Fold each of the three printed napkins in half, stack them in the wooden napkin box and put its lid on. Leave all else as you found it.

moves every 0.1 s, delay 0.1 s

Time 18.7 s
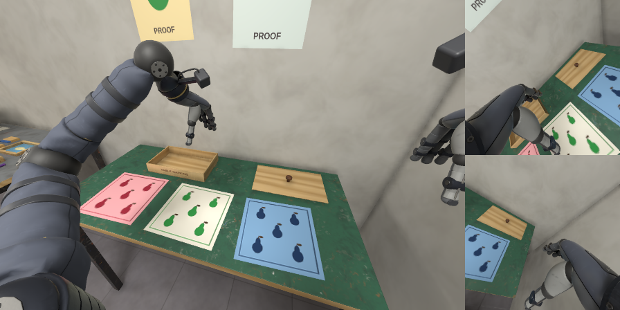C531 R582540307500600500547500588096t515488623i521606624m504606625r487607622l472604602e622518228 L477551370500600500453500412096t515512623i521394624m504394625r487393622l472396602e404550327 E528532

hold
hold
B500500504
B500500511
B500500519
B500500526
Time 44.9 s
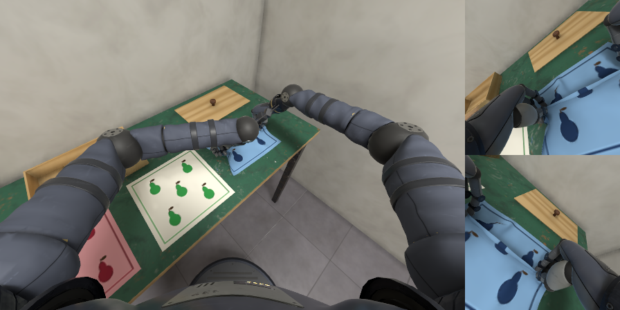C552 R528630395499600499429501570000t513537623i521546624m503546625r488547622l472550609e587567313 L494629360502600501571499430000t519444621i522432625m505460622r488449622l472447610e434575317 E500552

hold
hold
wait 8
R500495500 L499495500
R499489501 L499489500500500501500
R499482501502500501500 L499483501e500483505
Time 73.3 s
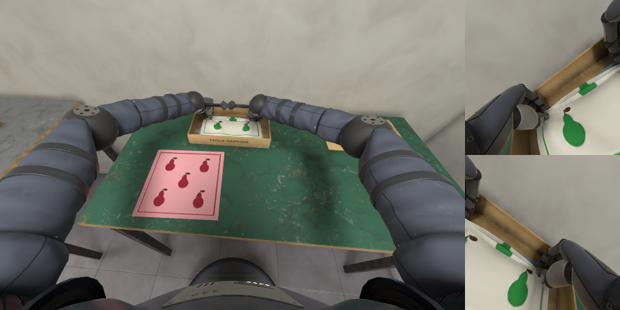C552 R523630409502598517509483598000t517544622i523554625m502547625r487547622l473549609e573567318 L474630413502599517490517402000t517455624i521441625m504450625r488451621l472449609e426561319 E500552

hold
R500499500 L500499500
R500498500t501514493i497491496m502498497r500505500l499504501 Lt501482491i500511496m500503498r500496501l499496501
Rt499497499i498503499m501510500r500510500l498512501 L500498500t499502498i500500499m500491500r500489501l499491501
R500498500t499483502i499513500m500515500r500518501l499518501 L500498500t498518500i500492500m500482501r500486500l500484500
R501498500t499480503i500514501m501519501r500519501l500518500 Lt498521501i500489501m500484501r500484500
Rt499483502i500511501m501514500r500512499l501510499 Li500491501m500489500
Rt500493500i500504500m501507500r500505499l501505499 Lt500507500m500496499l501494500
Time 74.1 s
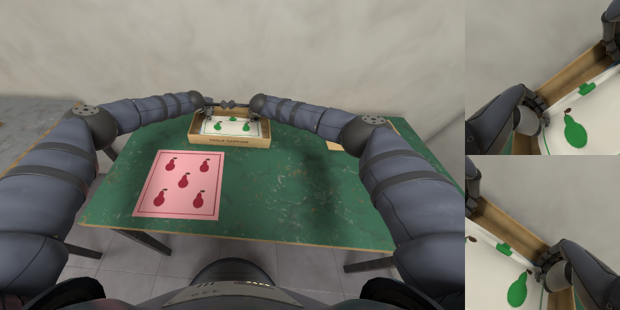C552 R523629409502598517509483598023t515528624i521567625m504565625r487567623l471569610e573566318 L474629413502599517490517402024t515472624i521433625m504433626r487434622l472433609e426560319 E500552

Rt500499500m500502500 Lm500499500
Lr500500499
hold
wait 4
R499495498t500493500i500507500m500507500r500507500l500507500 L500495498t500507501i500493500m500493500r500493500l500493500
R499489495t500484500i500515500m500515500r500512500l500515500 L500488496t500515501i500485500m500485500r500484500l500485500
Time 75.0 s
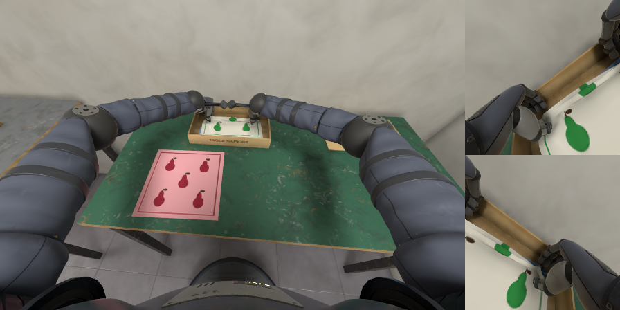C552 R523629409502598517509483598029t515525624i521569625m504569625r487569622l472572610e573566318 L474629413502599517490517402030t515475624i521431626m504431626r487431621l473428609e425560319 E500552

R499480493499500500500m500514500r500512500 L499479493499500500500t500514500m500486500r500487500e491483500
R499473490497500500500i500508500r500509500l501508499 L499473490497500500500r500492500
R497469485495500501500 L496469485495500501500l500498500
R494470479494500501500e511481500 L493471479494499501500
R486478471494499500500e509483499 L486477471495499500500
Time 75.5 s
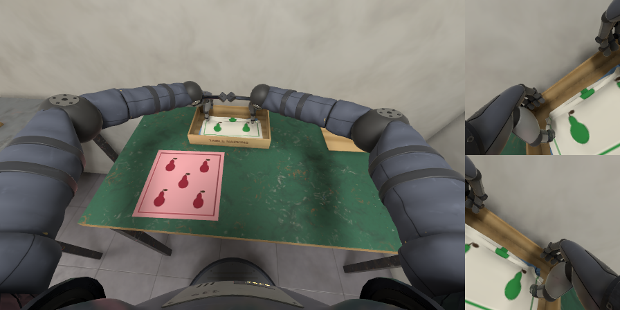C552 R522617403501599512510488599060t515509624i521584625m504584625r487584622l473587609e579559318 L473617408501599512491512401060t515490624i521416626m504416626r487416621l473413609e417551317 E500552

R479488463495499500500e506490499 L480487462495499500500
R474495458497499500500e502496500 L474495456496499500500
R472499455498499500500e501496500 L472500453497499500500
R472501454497499500500 L471501452497499500500e459493474
R471502454497498500500 L471502451497499500500e460494471
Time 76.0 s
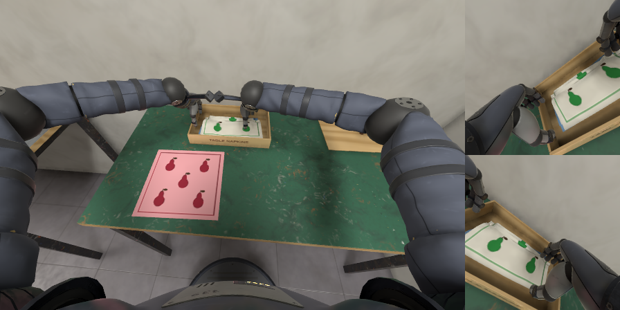C552 R510612382501600507508493599060t515509624i521584625m504584625r487584622l473587609e580554318 L461612386501600507493507400060t515490624i521416626m504416626r487416621l473413610e396544307 E500552

R471502454 L472502451498499500500e464496470
R471503454498499500500 L472503451498499501500
R473504456497499500500 L473505454497499500500
R475507459 L474508457497499500500
R478512463498499500500 L477513461
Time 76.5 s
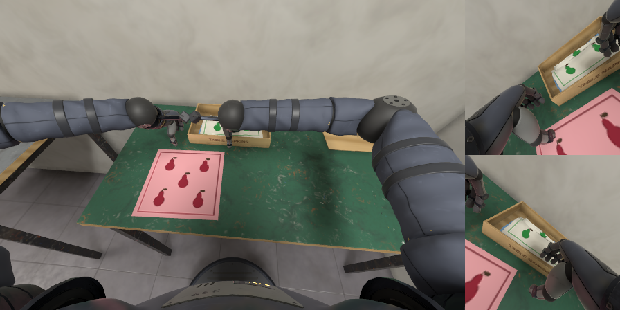C552 R495613358500600503506497600060t515509624i521584625m504584625r487584622l473587609e573557319 L446613361501600503495503400060t515490624i521416626m504416626r487416621l473413610e378544289 E500552

R479516466 L479516465498499500500
R480518468499499500500e481512501 L481518467e484506472
R481519469499499500500e480510501 L481519468
R482518470 L481519468499500501500
R482517471 L482518469
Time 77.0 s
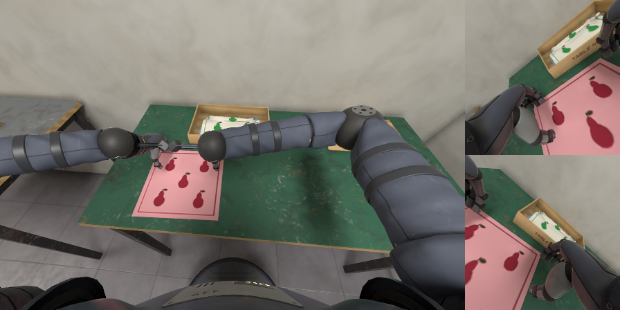C552 R485622340500600501504499600060t515509624i521584625m504584625r487584622l473587609e563564320 L435623343500600502496502400060t515490624i521416626m504416626r487416621l473413610e368549274 E500552

R486514476499499500500 L486514475499499500500
R490510483 L490510482
R495506492 L495505491
hold
R500500500
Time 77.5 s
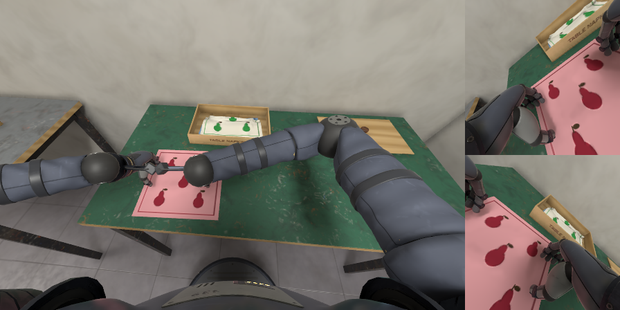C552 R479628331500600501503499600060t515509624i521584625m504584625r487584622l473587609e557568319 L430628333500600501497501400060t515490624i521416626m504416626r487416621l473413610e365551266 E500552

hold
R500501500 L500501500
R501507500500501501500 L500507502500501500500
R502514501500502501500 L501513504500502500500
R502514501 L501514503
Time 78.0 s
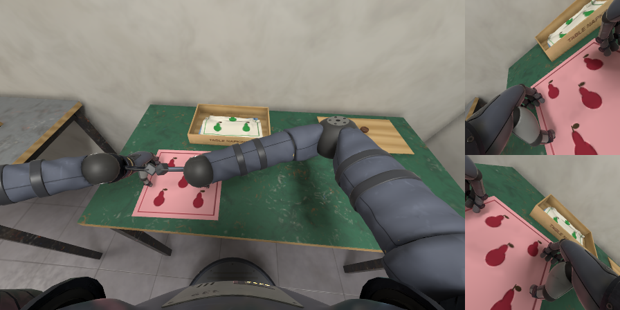C552 R479630331499600500504500600060t515509624i521584625m504584625r487584622l473587609e557570319 L430630334500600500496501400060t515490624i521416626m504416626r487416621l473413610e366552267 E500552

R501511501 L500511502
R500507500e499500500 L500508500
R500505499 L500505499
hold
R500503500
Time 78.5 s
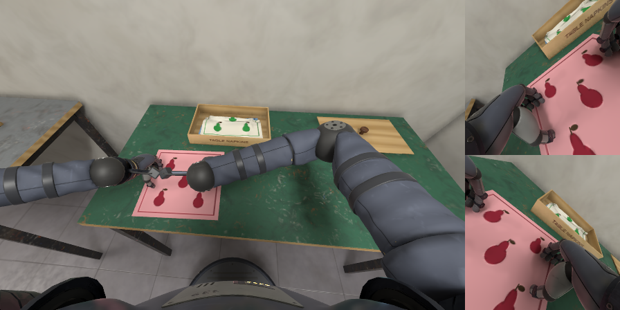C551 R479634332499600501505499600060t515510624i521584625m504585625r487584622l473587609e557571319 L430634335500600501495501400059t515490624i521416626m504416625r487416621l473413610e366553269 E500552

hold
L500505499499500499500m501499500
hold
Lt500501501
Rt500505500i500496500m500496500r500496500l500495500 L500504500499500500500t500495501i501504500m500504501r500504500l500503500
R504503500t500506500i500495500m500495500r500495500l500494500 L504504499r500505500l500504500
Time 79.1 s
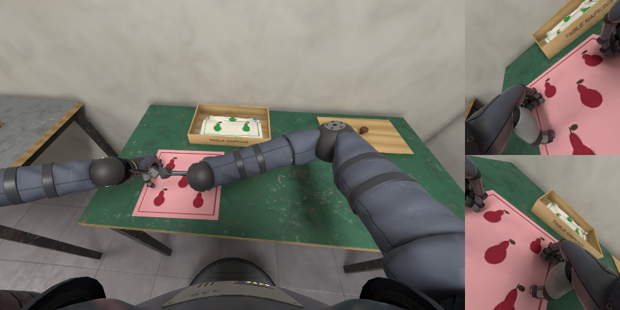C551 R479634332499600501505499600060t515509624i521584625m504585625r487584622l473587609e557571319 L430634335501600501495501400059t514490624i521416626m504416625r487416621l473414610e366553269 E500552

R508503500499500500500i500495500r500495500l500495500 L508504499t501496500i500505500m500505500r500505500
R511504500i500495500m500495500r500495500l500495500 L511504498t501497500i500505500m501505500r500505500l500503500
R513504500t499505500i500495500m500495500r500495500l500495500 L513504499i500505500m501505500r500505500l500503500e505500512
R514503500t498505500i500495500m500496500r500495500l500495500 L513504499t504496500i500505500m501505500r500505500l500503500e505499512
R514503500i500495500m499496500r500495500l500495500 L514504498499500499500i500505500m500505500r500505500l500503500
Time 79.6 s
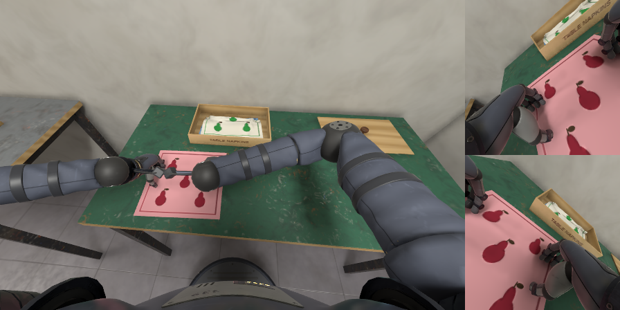C551 R482634331499600500505500600049t517514624i521577625m505580625r487577622l473578609e561571319 L433633335500600501495501400052t511488624i521422625m504421625r487423621l473419610e368553272 E500552

R513503500t497504500i500495500m499496500r500495500l500495500 L512504498t504495500i500505500m500505500r500505500l500503500
R511503500t497504500i500495500m500496500r500495500l500495500 L510504498t503495500i501505500m500505500r500505500l500503500
R505504500500500500500t497504500i499495500m500496500r500495500l500495500 L504504498t503495500i501505500m500505500r500505500l500503500
R498504501t497505500i499495500m500496500r500495500l500495500 L498504499498501499500t503494500i501505500m500505500r500505500l500503500
R494504501499500500500i500495500m500496501r500495500l500495500 L493504499i501506500m500505500r500505500l500503500
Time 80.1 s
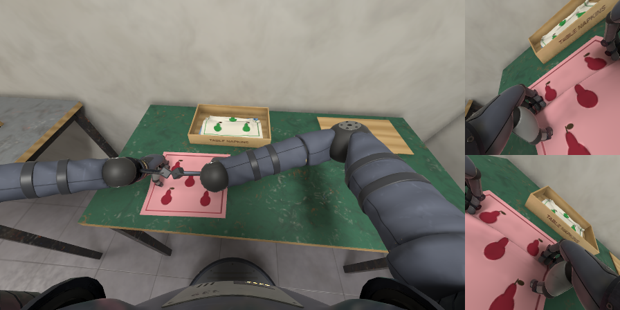C551 R486634331498600500505500600039t517518625i521571626m504572625r487568622l473569609e564571319 L437634334501600501495501400041t513483624i520427626m504429625r487432621l473424610e369553274 E500552

R491504500t498506500i500494500m500496501r500495500l500495500 L490504499t501495500m500505500r500505500l500504500
R488504500t500502500i500494500m500495500r500494500l500495500 L487504499t500495500i500502499m500505500r500505500l500504500
R486504500i500494500m500495500r500494500l500495500 L485505499499499500500t500495500i499501499m500505500r500505500l500504500
R486504500i501494500m500495500r500494500l500495500 L486504499t500495500m500505500r500505500l500505500
R489504499i501494500m500495500r500494500l500495500 L488504500t498495500m500505500r500505500l500505500
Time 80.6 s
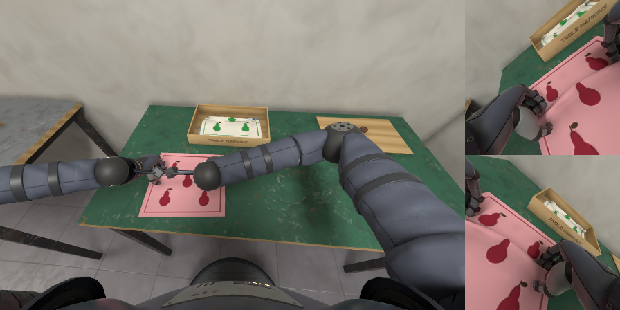C551 R481634332498600500505500600029t512520625i520562626m504565625r487559622l472561609e559572319 L432634334503600500495500400027t518475624i521430625m504437625r487440622l473430610e366553270 E500552

R496504499i500494500m500495500r500494500l500495500 L494504501t497496500i500499500m500505500r500505500l500506500
R502504499i500494500m500495500r500494500l500495500e503497501 L501504500t496495500m500505500r500505500l500506500
R507504498i500498499m500495500r500494500l500495500e507497501 L506504500t496494500m500505500r500505500l500506500
R510504498m500495500r500494500l500495500 L508504500t497499499m500505500r500505500l500506500
R513504499m500495500l500495500 L510504501i500499500m500505500r500505500l500506500
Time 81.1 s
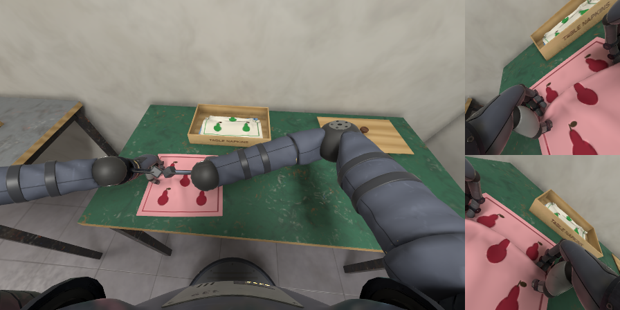C551 R482634332498600500505500600023t515520625i521558626m504558625r487550622l472553609e561570319 L433633334502600499495499400021t515472625i521429625m504444625r487448622l472440610e367553271 E500552

R514503500m500495500 L512504501m500505500r500504500l500506500
R513503500m500495500 L512503499m500504500r500503500l500506499e506499512
R511502500m500495500 L511502498m500504501l500506499e504499509
R506500500m500495500 L506500499t502495499i500500501m501500500r500492500l499500500
R501497500t497513498i500497499m500499499r500502500l501502500 L501497499t502483496i500507499m501502498l500494500
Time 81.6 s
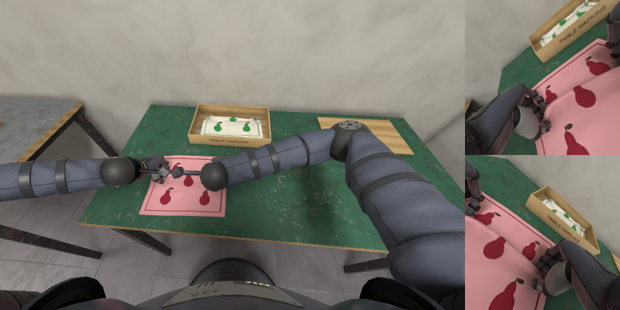C552 R487634331498600499505501600018t518520625i521557625m504549625r487547622l472549609e566570318 L438634334502600500495500400017t515472624i521429625m504452625r487453622l472449609e369553275 E500552

R499492500t499525495i500491497m501497498l501501500 L499493499t503474491i500513497m501505497
R499489500t502533490i499485495m501495497r500500499 L499489500t503475490i500514496m500507497r500498500l501497500
R500489500t503526490i499487495m501494497r500499500l500499500 L499488500i500510497r500501500l500501500
R500490500t502518492i499489495m500494497 L500490500m500508496r500503500l500502500
Rt502517492i499487495m500493497 L500494500t500487495i499508498m501507497l500502500
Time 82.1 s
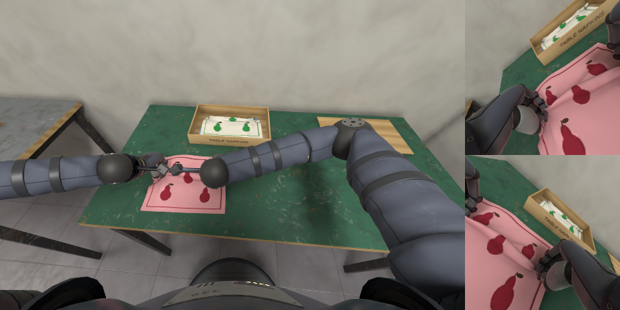C552 R487630331498600500505501600000t516542621i521550624m505546623r487547622l473550609e565568319 L437629334502600499495500400000t518453619i521439623m504454624r487445622l472444609e368552273 E500552

Li499509498r500503500l500502500
Rt500496504i500499502m501503503 Lt500486494i499510497m501505498l500502500
Ri500498501 Li500511496r500502500l500502500
Rt500499503i500499500m501507502r500504500l500504500 L501501500t498486493m499507496l500502500
Rt500504501
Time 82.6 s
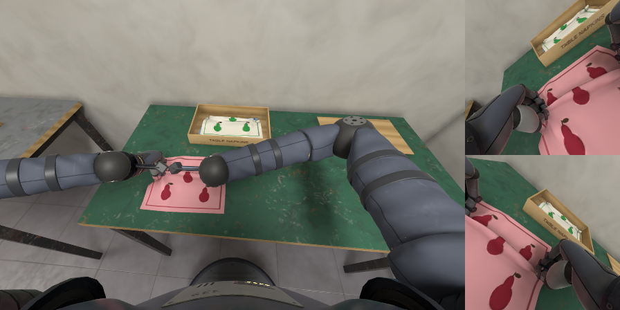C552 R487629331498600499505501600000t515539624i521550626m504546625r487547622l473549609e565568319 L437628334502600499495499400000t521451620i521439624m507454625r487449622l472447609e368551273 E500552

Rt500504499i500498499m500502499l500503500
Li499512496r500501500
Lt498487493
Rt501503499
hold
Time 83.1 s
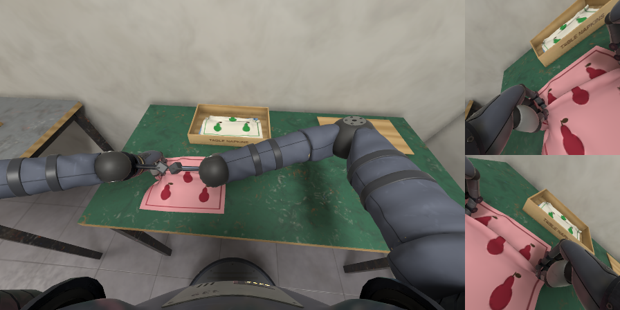C552 R487629331498600499505501600000t515541624i521551626m504550625r487551622l473553609e565568319 L437629334502600499495499400000t520450619i521438624m505460621r487451622l472448609e368551273 E500552

hold
hold
hold
hold
R501500500
hold
hold
hold
hold
Ll500501500
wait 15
R498499500500497500500
R496497499500494500500t500497500i500503500m500505501r500506500l499505501
R496498499500492500500t500486501i500512502m500515502r500514501l498515501
